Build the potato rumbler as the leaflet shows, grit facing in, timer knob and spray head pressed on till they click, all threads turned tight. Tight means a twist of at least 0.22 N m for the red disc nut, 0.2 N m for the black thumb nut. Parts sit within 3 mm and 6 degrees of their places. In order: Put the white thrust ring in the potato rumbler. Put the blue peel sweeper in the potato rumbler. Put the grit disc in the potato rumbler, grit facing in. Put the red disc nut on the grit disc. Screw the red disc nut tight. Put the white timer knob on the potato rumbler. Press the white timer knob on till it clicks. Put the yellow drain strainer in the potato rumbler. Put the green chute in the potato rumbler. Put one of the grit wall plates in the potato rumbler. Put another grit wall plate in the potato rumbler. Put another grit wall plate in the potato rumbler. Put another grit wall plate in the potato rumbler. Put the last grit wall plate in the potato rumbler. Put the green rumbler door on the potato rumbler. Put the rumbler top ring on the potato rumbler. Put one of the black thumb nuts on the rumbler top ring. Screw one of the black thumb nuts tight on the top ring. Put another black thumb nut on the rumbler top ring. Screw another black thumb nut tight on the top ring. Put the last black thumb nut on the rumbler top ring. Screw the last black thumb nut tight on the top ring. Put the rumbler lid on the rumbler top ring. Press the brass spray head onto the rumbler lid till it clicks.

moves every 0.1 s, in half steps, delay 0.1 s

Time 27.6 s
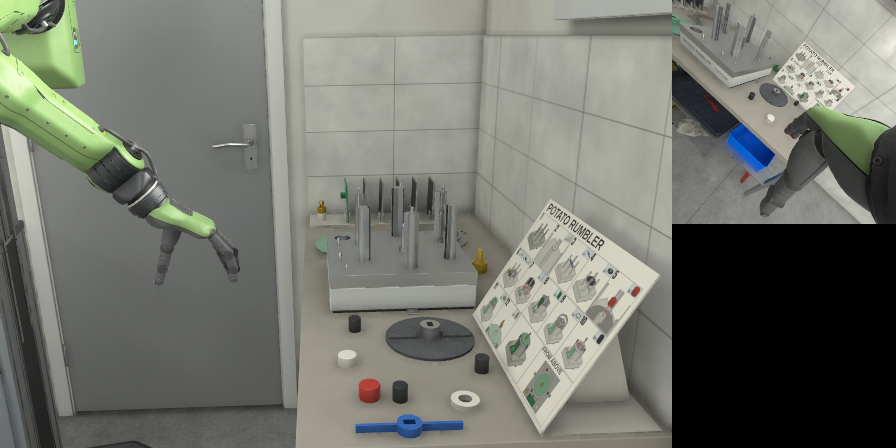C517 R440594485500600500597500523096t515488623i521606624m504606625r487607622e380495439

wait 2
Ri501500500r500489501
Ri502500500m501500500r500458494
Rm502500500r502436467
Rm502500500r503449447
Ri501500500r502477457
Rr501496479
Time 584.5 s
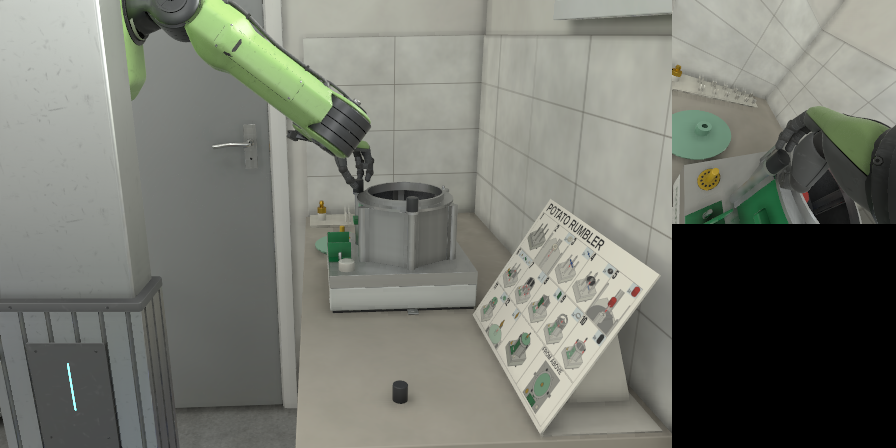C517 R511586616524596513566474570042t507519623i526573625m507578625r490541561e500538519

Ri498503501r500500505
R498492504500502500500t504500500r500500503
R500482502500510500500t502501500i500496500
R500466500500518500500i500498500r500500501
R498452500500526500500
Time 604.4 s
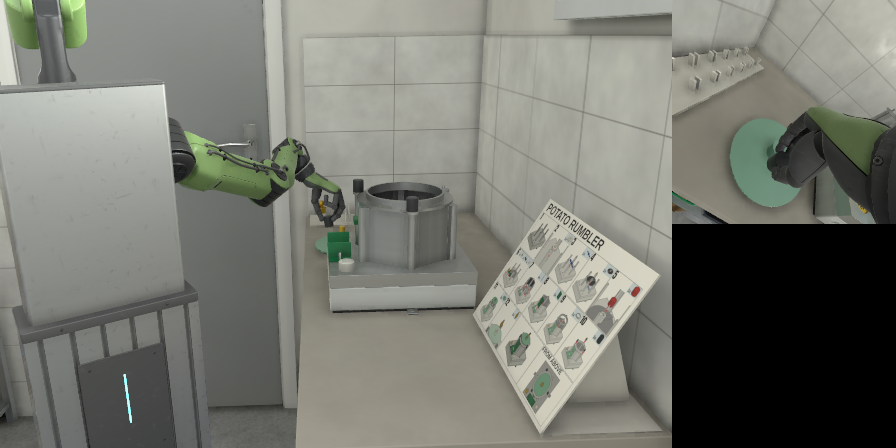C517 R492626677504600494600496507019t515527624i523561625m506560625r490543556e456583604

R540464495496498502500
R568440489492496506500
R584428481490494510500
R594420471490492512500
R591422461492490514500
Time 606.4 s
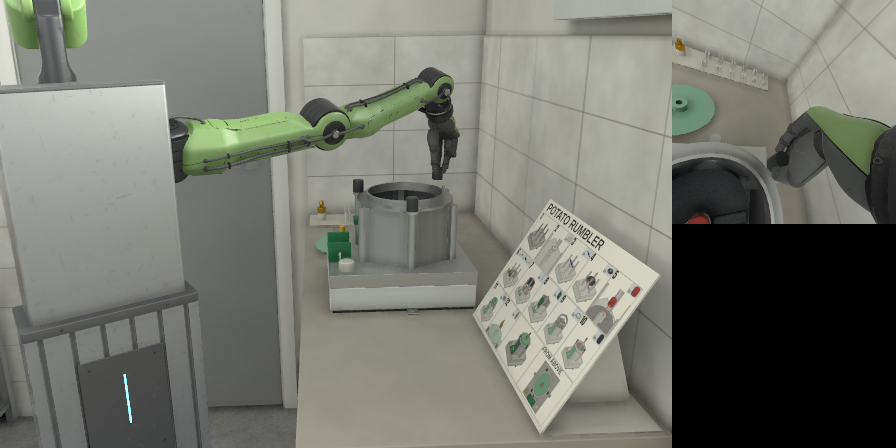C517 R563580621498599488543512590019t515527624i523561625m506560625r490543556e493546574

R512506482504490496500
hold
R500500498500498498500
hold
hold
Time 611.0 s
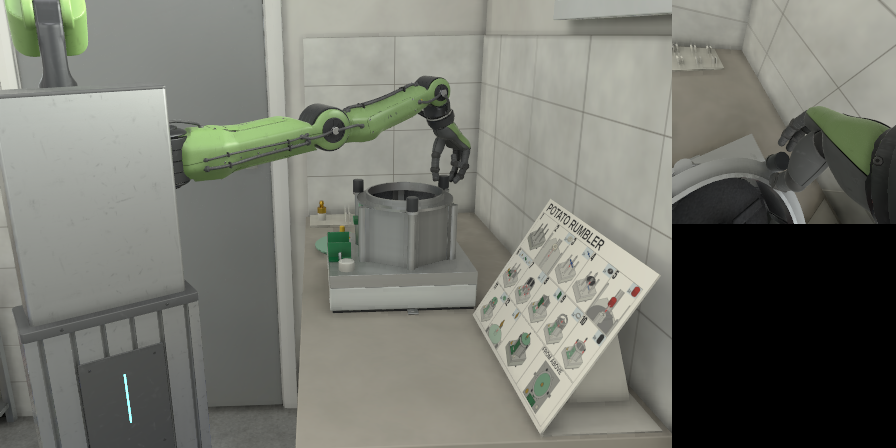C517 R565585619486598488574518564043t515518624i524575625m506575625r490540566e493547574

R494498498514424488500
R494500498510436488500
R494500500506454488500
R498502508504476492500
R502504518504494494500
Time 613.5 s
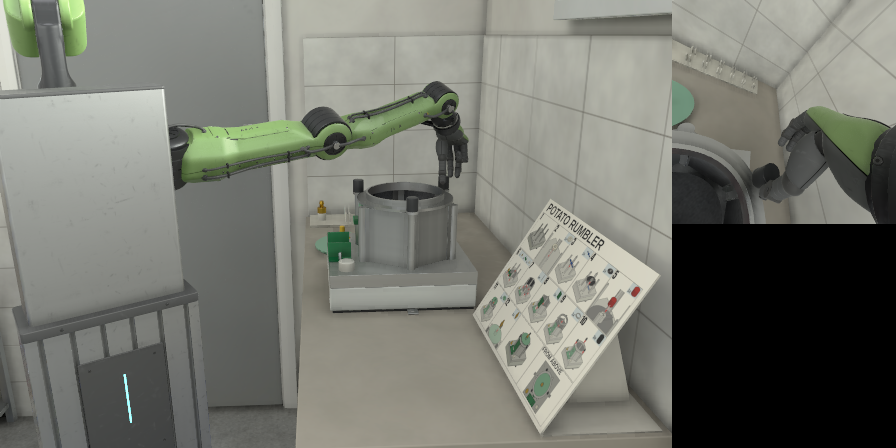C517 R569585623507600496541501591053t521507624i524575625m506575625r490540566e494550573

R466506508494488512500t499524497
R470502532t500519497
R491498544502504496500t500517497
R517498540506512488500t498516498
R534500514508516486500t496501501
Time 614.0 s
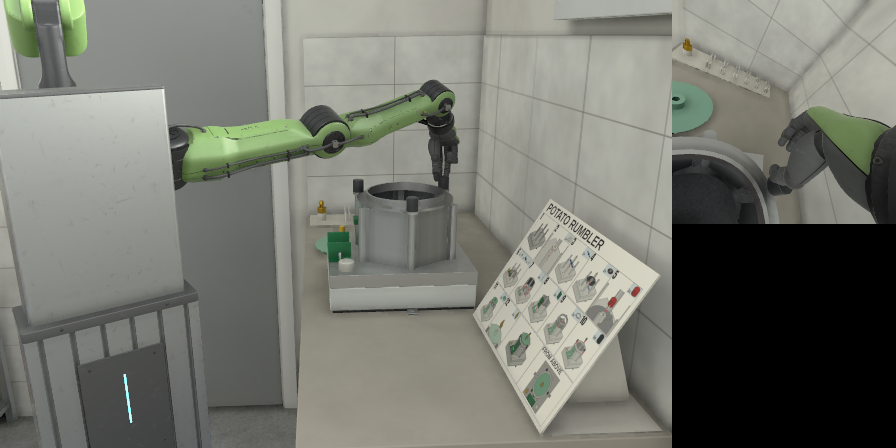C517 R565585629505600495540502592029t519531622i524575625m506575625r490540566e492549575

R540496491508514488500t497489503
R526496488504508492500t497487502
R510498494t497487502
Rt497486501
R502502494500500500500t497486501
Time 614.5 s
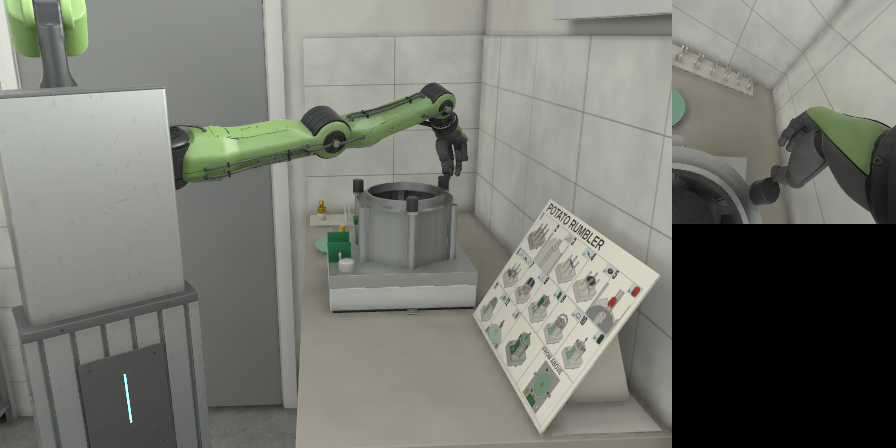C517 R570585628511599498546497589033t517527623i524575625m506575625r490540566e493549574

R502502490t496485501
R500502476498498504500t496483501
R495502460496494508500t496482501
R481504458494488514500t498478501
R464504472494484518500t503475502
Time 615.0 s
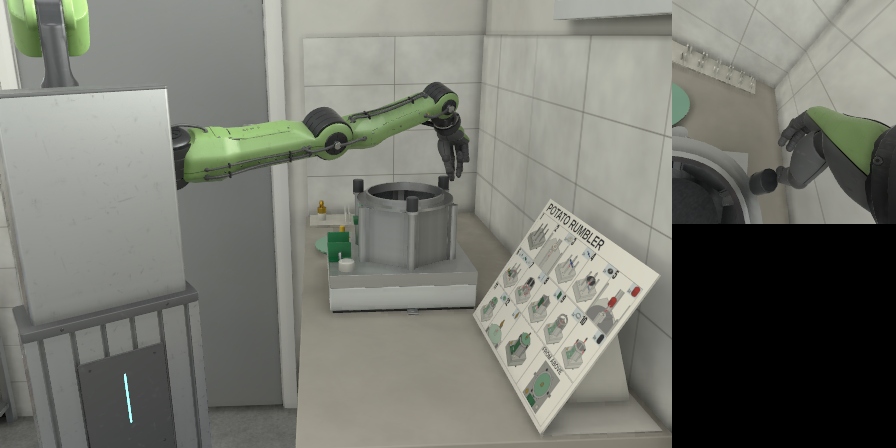C517 R570586623507600495543502590042t509518624i524575625m506575625r490540566e494550572

R458500507496486512500t506485500
R468500532t503504500
R493502540500502496500t502511500
R516498532506512490500t501512500
R534494512508516486500t499513500
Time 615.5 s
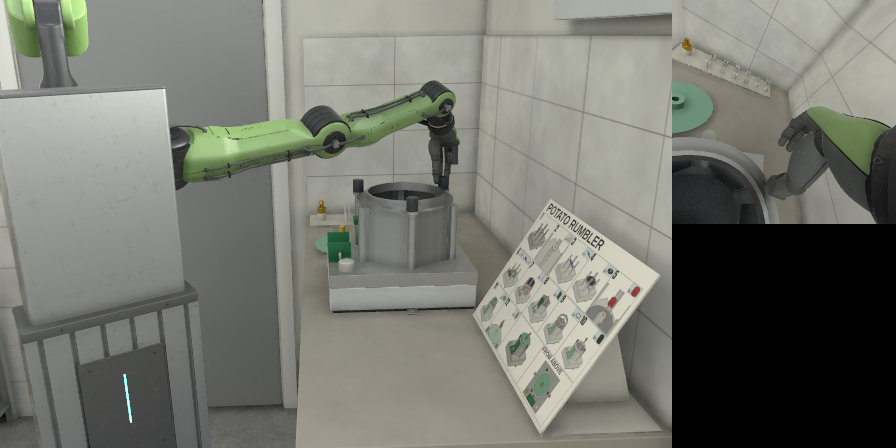C517 R565585628504600495540503592052t519508625i524575625m506575625r490540566e492549575

R544498489508514486500t495514500
R534502468502504494500t491511499
R517506454498496502500t487506499
R491506456494488510500t487496500
R470506468492484516500t489486502
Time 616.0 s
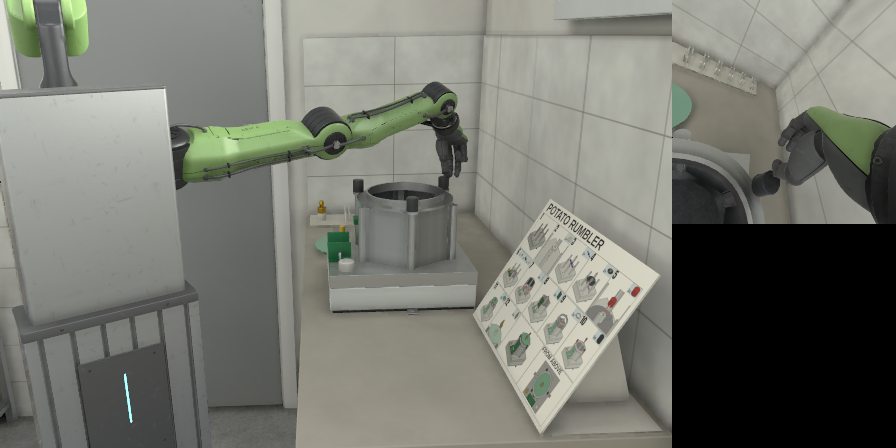C517 R570585625508600496544500590023t516537621i524575625m506575625r490540566e493549574

R462506495494486514500t495477504
R464504522t503472506
R485500538502502498500t512474505
R509498542506510490500t518487503
R526498526508514486500t520500502
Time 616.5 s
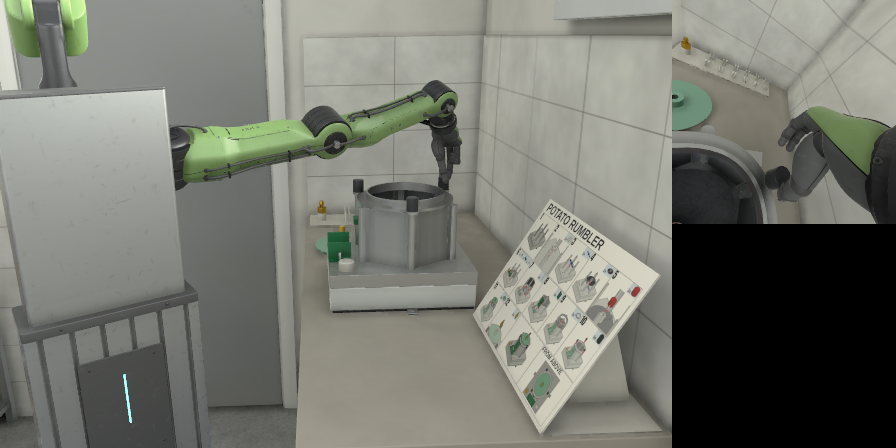C517 R566585626505600495540503592061t504499623i524575625m506575625r490540566e493549574

R536498506506514488500t518512502
R528502488504506494500t514520501
R512506476498498502500t508526500
R488508476494490510500t503529499
R472508486494486514500t500528498
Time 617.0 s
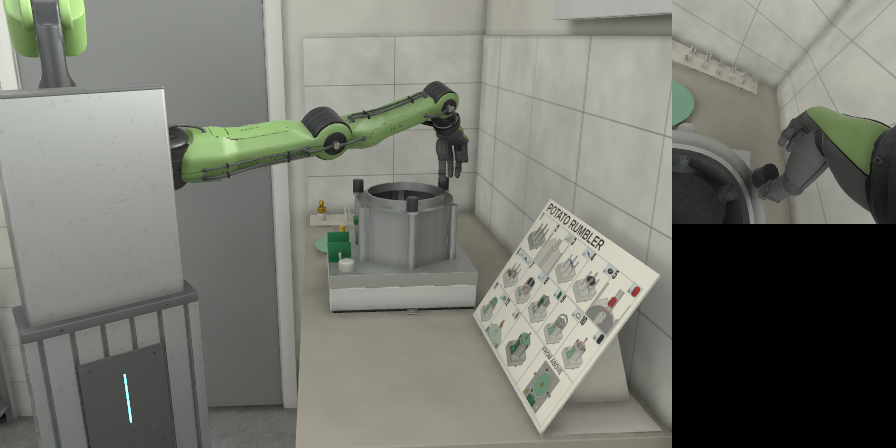C517 R568585622507600495542502591053t522508624i524575625m506575625r490540566e494550573

R466504510496488512500t499524498
R470502532t500519498
R493500542502504496500t499517498
R518500536506512488500
R534498512508514486500t496496501
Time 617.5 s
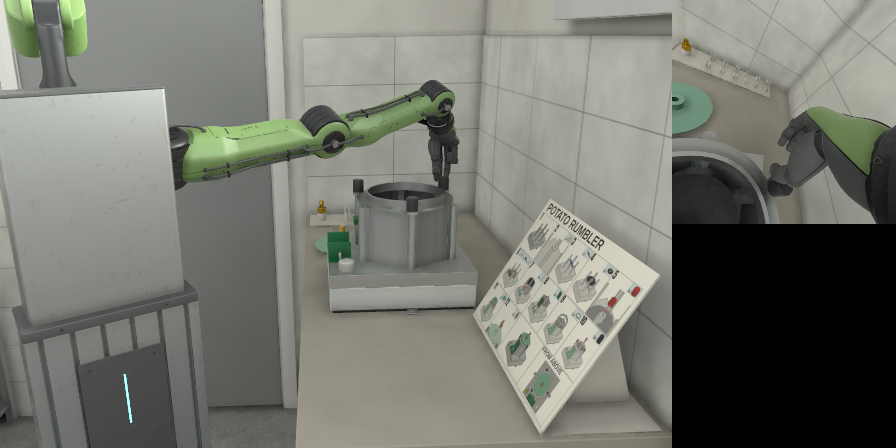C517 R565586629505600495540503591029t519532622i524575625m506575625r490540566e492549575

R538494489508512488500t496488502
R526496470502506494500t497487502
R507502462498498504500t497488501
R485506462494488512500t496485502
R468506470492484516500t497478503
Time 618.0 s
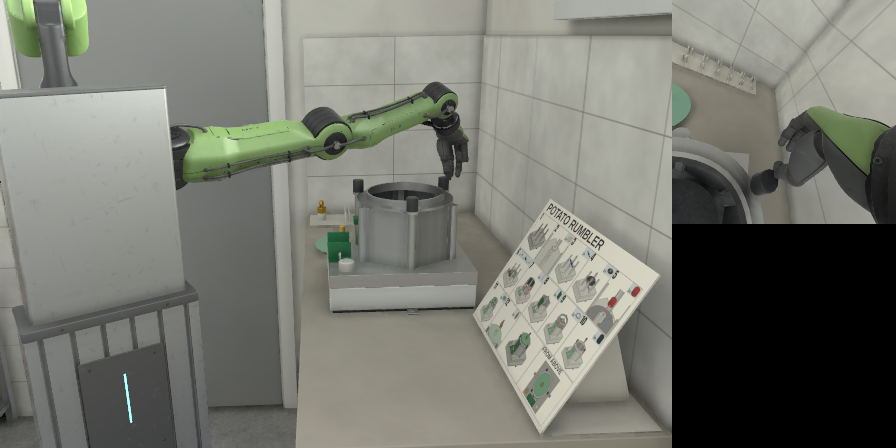C517 R569585624507600496542500591023t512537620i524575625m506575625r490540566e493550573

R462506491494486514500t502472504
R462504511496492510500t509470504
R460498527496492508500t512484501
R464500522496490508500t505499500
R494504478498492506500t501509500
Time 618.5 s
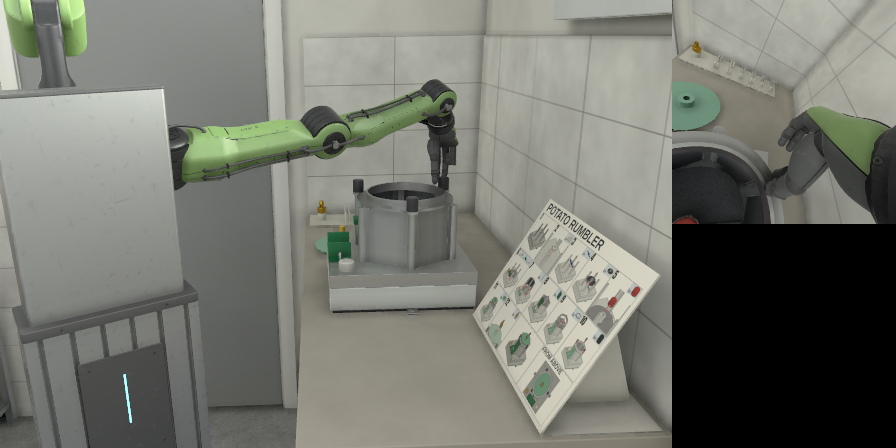C517 R560586626499600492533508594055t517506625i524575625m506575625r490540566e493549575

R527500436500500500500t498512500
R561494455508518484500t498509500
R572492505512530472500
R534498528506518484500
R486500524500498502500
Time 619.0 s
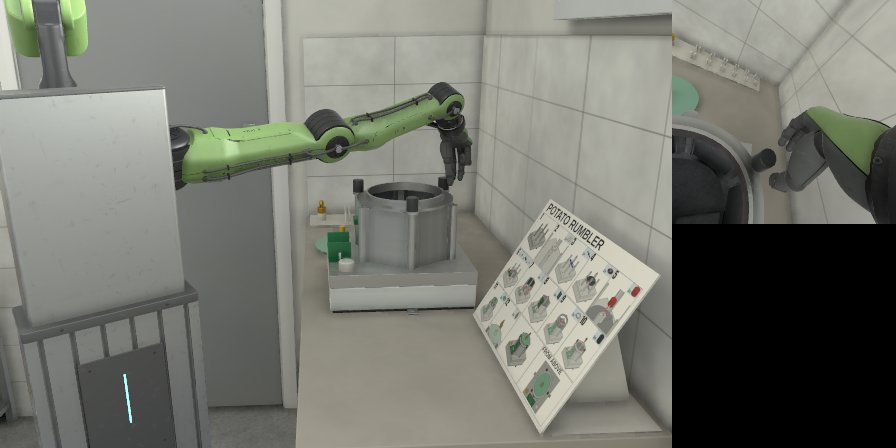C517 R572585620509600496544500590043t515518625i524575625m506575625r490540566e494551571

R460500517496486512500
R452500517494484514500
R448500527494486514500t506502500
R454500527494488512500t508505500
R486502484t506507500
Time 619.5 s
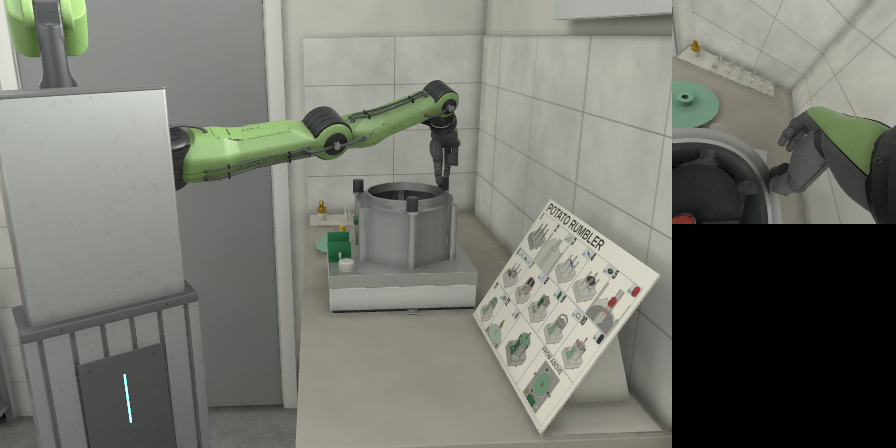C517 R561586625499600492533508594043t515517624i524575625m506575625r490540566e493549574

R517502436t501502500
R523500438t499500500
Rt498499500
R496500500500498500500
R496500502
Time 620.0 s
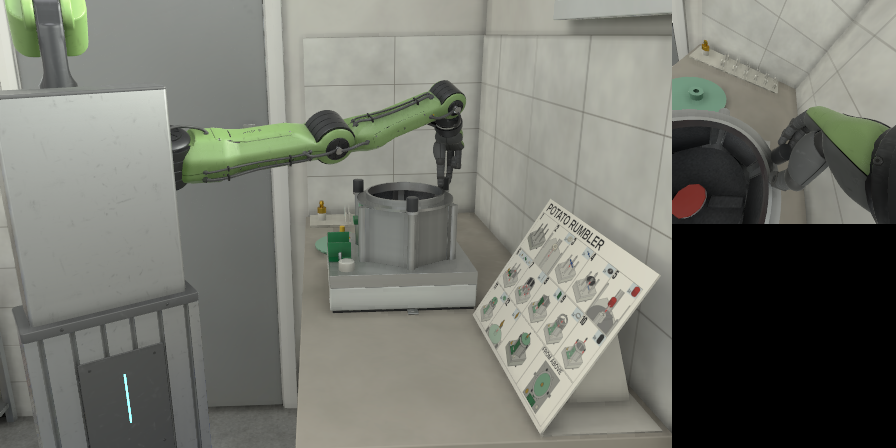C517 R563586616497600492531509595042t516519624i524575625m506576626r490540566e494551571

hold
hold
hold
R538496517506518484500
R568492531512532470500m500498499
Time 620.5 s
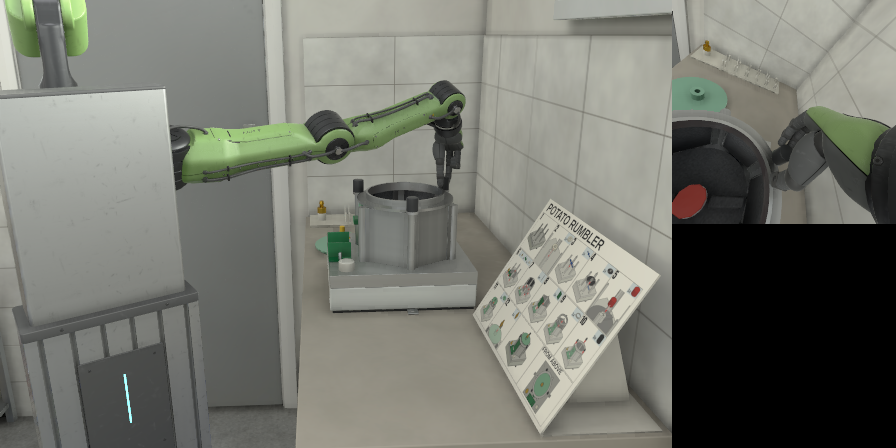C517 R566586617501600493536506593042t515519624i524575625m506576625r490540566e495551571

R538494529508520482500m500499500
R488500520500498502500
R460502519494488512500
R452500521494484514500
R448500527494486514500t506501500m500501500
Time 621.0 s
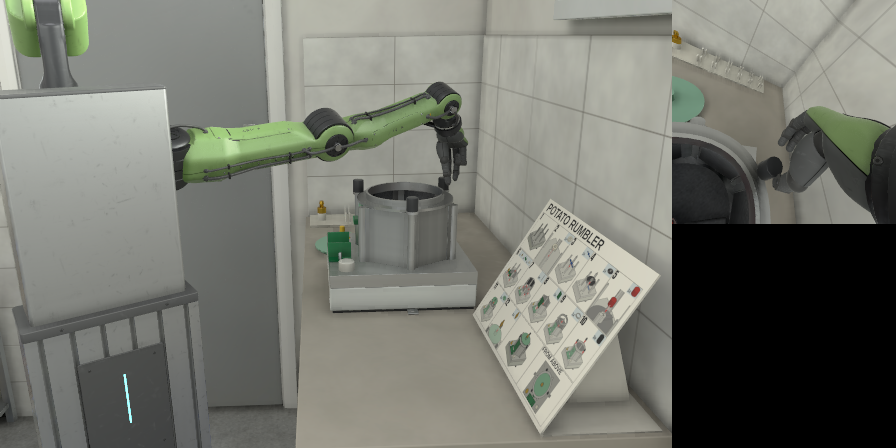C517 R567586622504600494539504592045t509516624i524575625m506575625r490540566e494550572

R456500525494488512500t508505500
R486500484496492506500t506507500
R517500440500492502500t501502500
R525500448506480490500t499500500
R514500490508466480500t498499500
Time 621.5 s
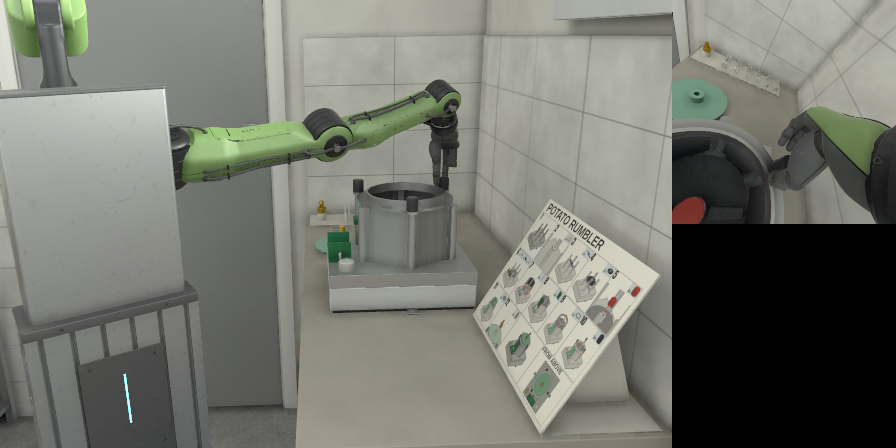C517 R563586618499600492529508595041t517519624i524575625m506576625r490540566e494550572

R500498516506462480500
R494500512502470486500t499504500i500497501m500495500
R498500500502484492500t499505500i500496501
Ri500495500m500495500
R500498498500500500500t500504500i500493500m500495500
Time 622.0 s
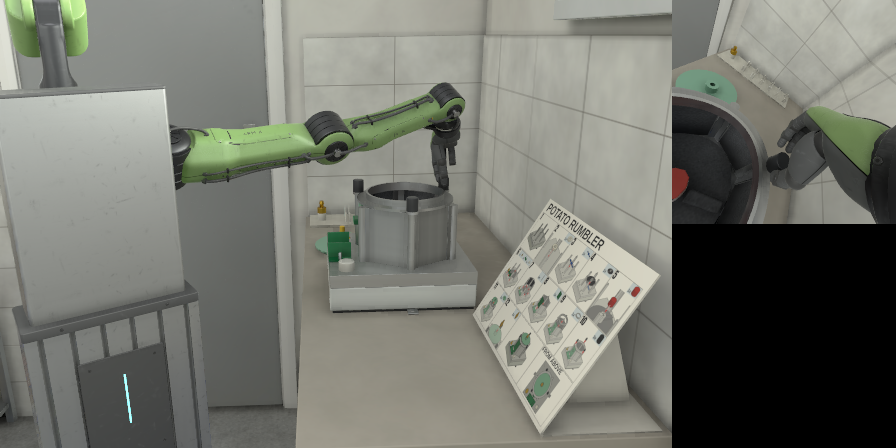C517 R564586619513599498506502600035t515522624i524572626m506571625r490540566e494552572

Rt500504500i500493500m500495500
Rt500504500m500495500
Rt500499500i500493500m500495500
Rt500499500i500493500m500495500
Ri500493500m500494500
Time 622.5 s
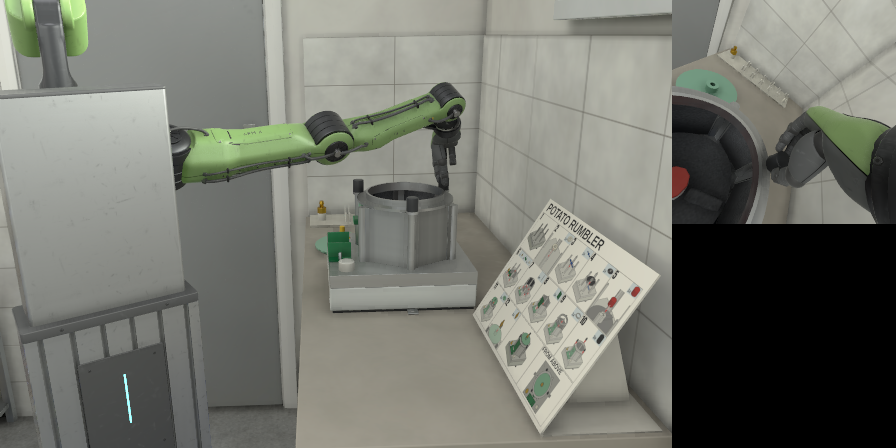C517 R564586619513599497506502600024t515524625i524562626m506563626r490540566e494552572

Ri499498500m500494500
Ri499500499m500494500
Rt501514497i498491497m500495497
Rt504537486i497480492m499485491r500500498
Rt508553471i495471486m498476484r500500497
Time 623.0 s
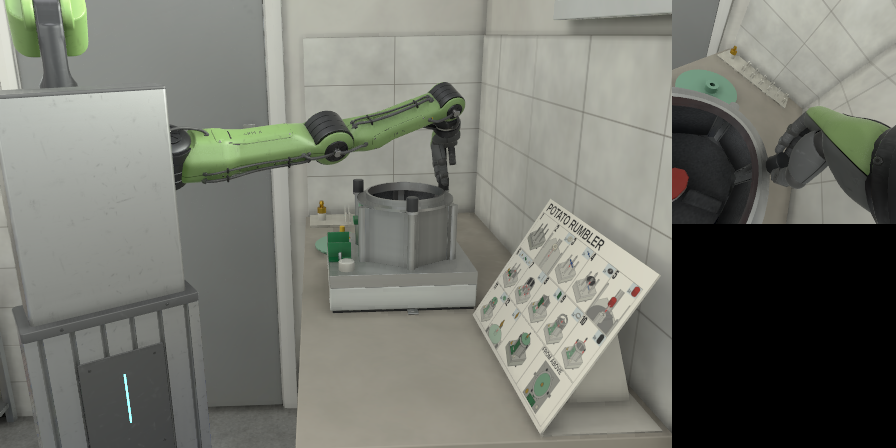C517 R564586619513599497506502600019t515525624i524558626m507559625r490540565e494552572

R500500498500502502500t507550473i494473487m498477486
R500498500500516506500t507551471i493472486m498475485r500500497
R504498500496534514500r500500497
R506500500492558520500t508552470i493471485m498474484
R508500500490576522500t510554467i493470484m498472483r500500497
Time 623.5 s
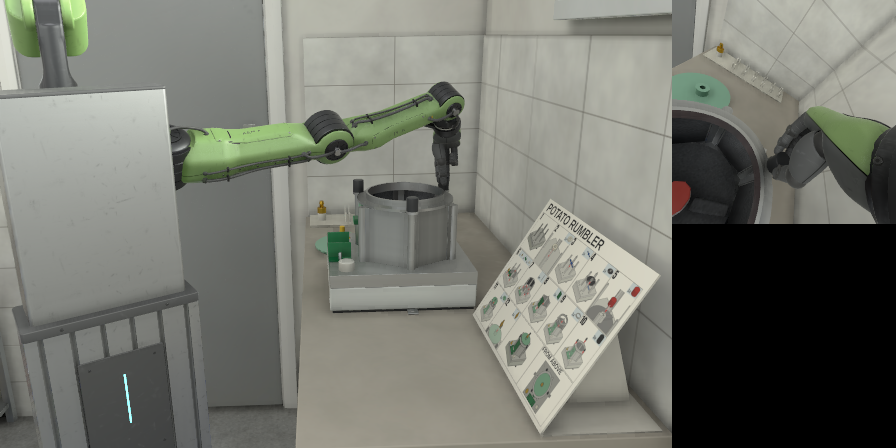C517 R564586620503600493529506596017t514526624i525557626m506559625r490540561e494551572

R508500498488584520500t510556464i493470483m498472482
R506500496486584516500i493471484m498473483r500501497
R504500496486570510500
R500500494488552504500
R498498494492528502500t511558463i493473485m498474485r500501499
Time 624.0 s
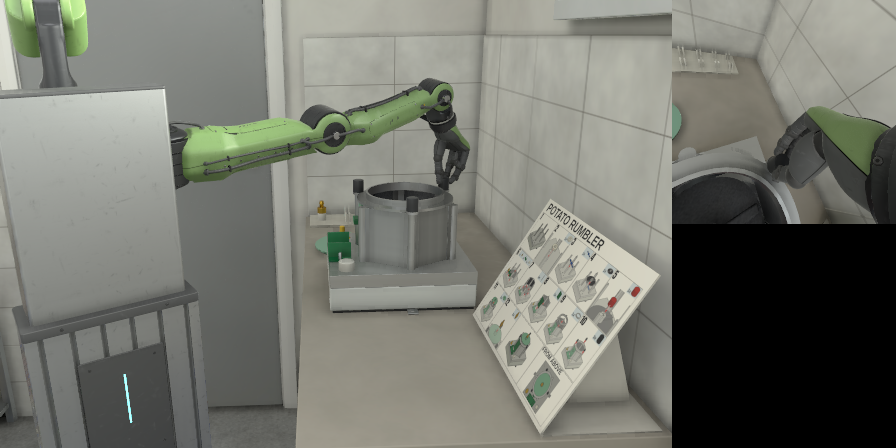C517 R566586620486598489577518561018t513524625i524555625m506558624r490541557e493548574

hold
hold
R498498492494534502500t513559463i493476486m498475486r500501499
R498498492490564500500
R496498492490552500500
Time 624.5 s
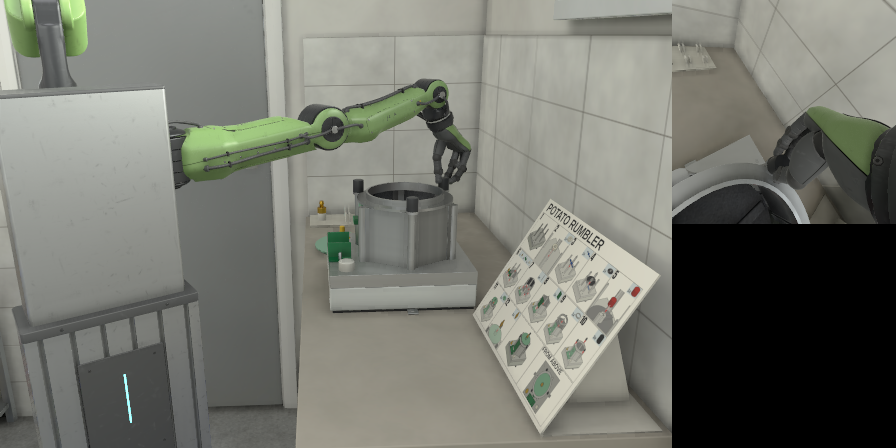C517 R566586620484598490592519535017t510523624i525553625m506558623r490543556e491546577

R496498492494522502500
Rt517559462
hold
Rt514549476i495483491m498481490
Rt505519496i498494497m499493497
Rt500499500i500501500m499500500
Rt499498500i501501500m499502500
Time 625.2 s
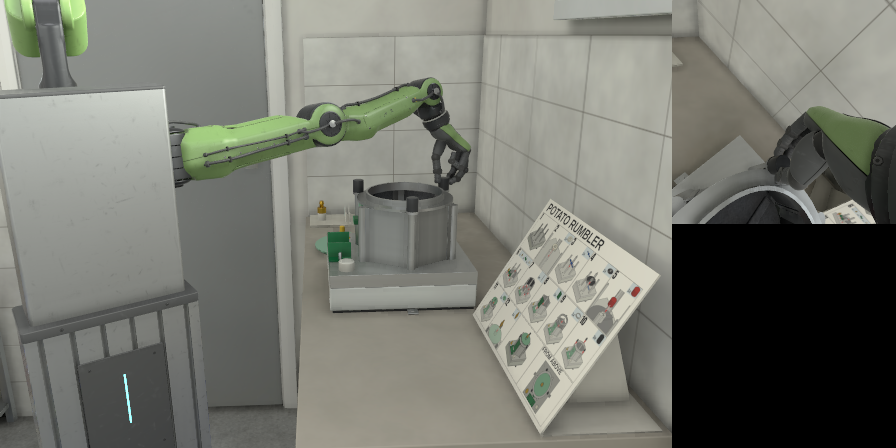C517 R566586620483598489595519526019t508522625i524553624m506558624r490543556e490546578

Rt500497499i500503500m500504500
Rt500497499i500503500m500505500
Rt503495500i500515500m500513501r500498504
Rt505495500i500521499m500514501r500499505
Rt505498500i498520499m500510501r500499505
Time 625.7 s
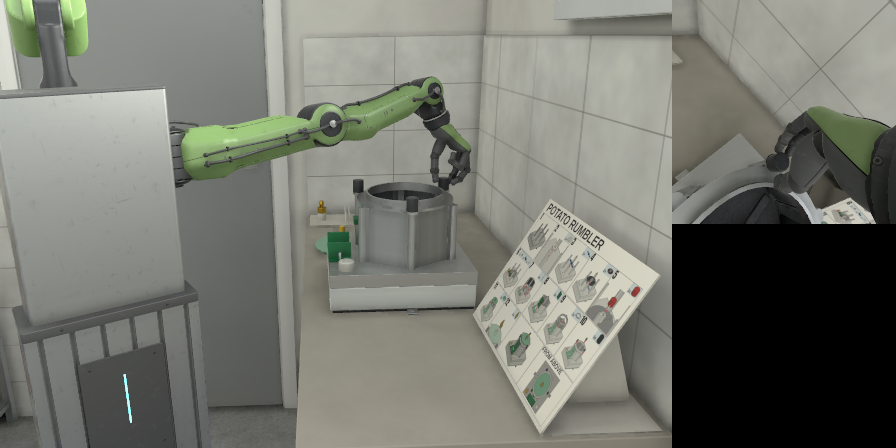C517 R566586619482598489595520526039t511516624i525569625m506571625r490541559e491546577

R498498500t504501500i498508500r500499506
R498498500500498500500i499499501r500499505
R498498502502482502500t501502500m500501500r500499504
R498500502504464502500
R500500502508440502500
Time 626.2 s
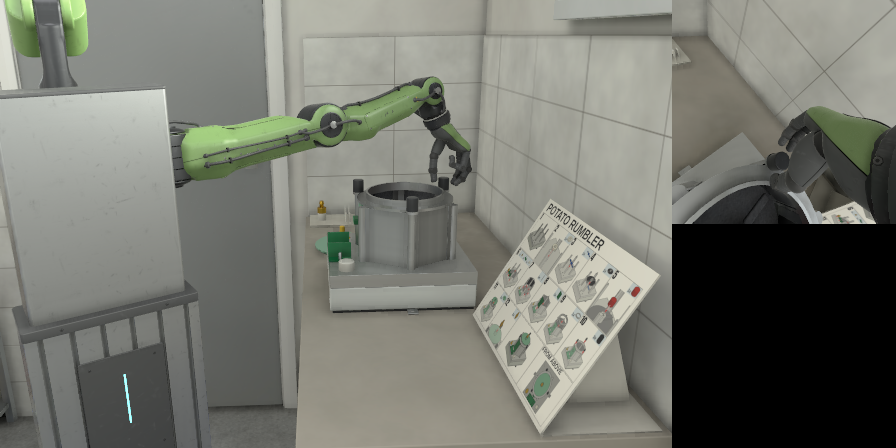C517 R565586619482598488590521538043t514518624i524576625m506575625r490540565e491546577

R498498500512424500500
R496498500516416496500
R492500498516414490500
R492500498514414482500
R490498498510416476500
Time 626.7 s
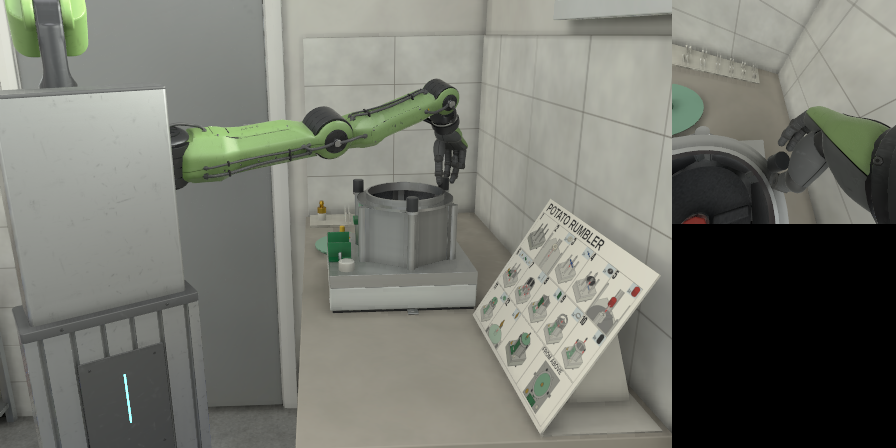C517 R565586619497600492542509590043t514518624i524575625m506575625r490540566e494550572

R490500498508430476500
R492500498504450482500t501503500i500496500m500496500
R496500498502474490500t501504500i500495500
R498500500500490496500i500495500m500496500
Rt500503500i500495500m500496500
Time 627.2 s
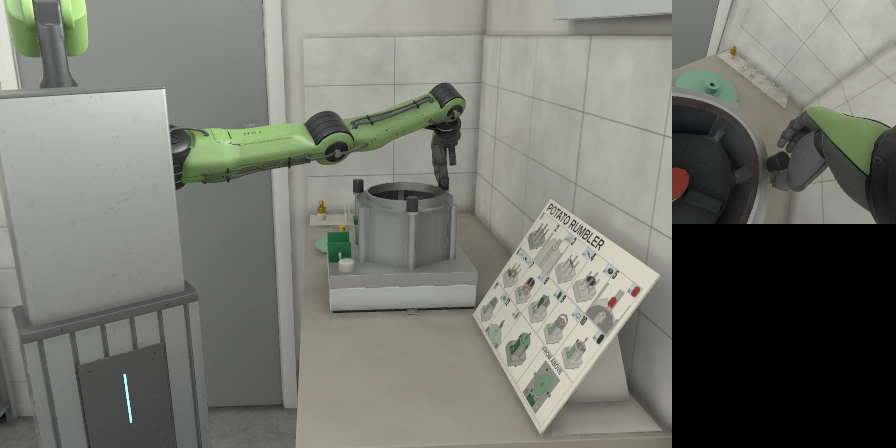C517 R564586619513599498506501600036t515520624i524571625m506572625r490540566e494552571

Rt500503500i500495500m500496500
Ri500495500m500496500
Rt500503500i500495500m500496500
Rt500503500i500495500m500496500
R500498500t500503500i500495500m500496500
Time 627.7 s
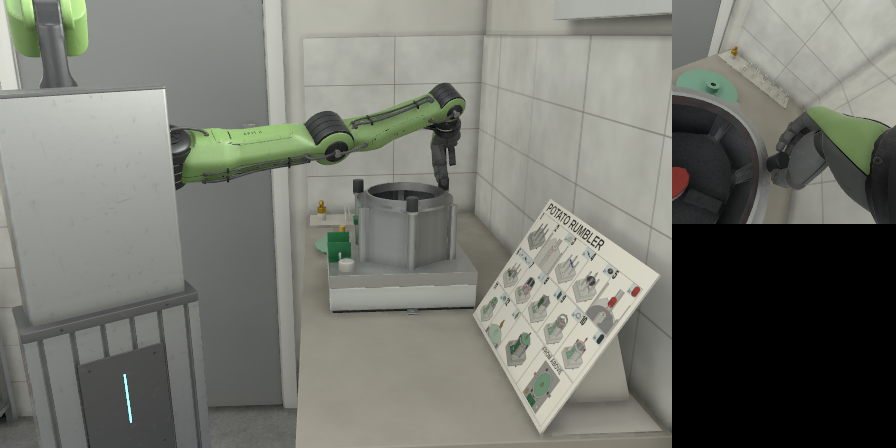C517 R564586619513599498505502600026t515524624i524563626m506566625r490540566e494552571

Rt500498500i500494500m500496500
Ri500494500m500496500
Ri499499499m500495500
Rm500495500
Rt500501500i499499499m500501500
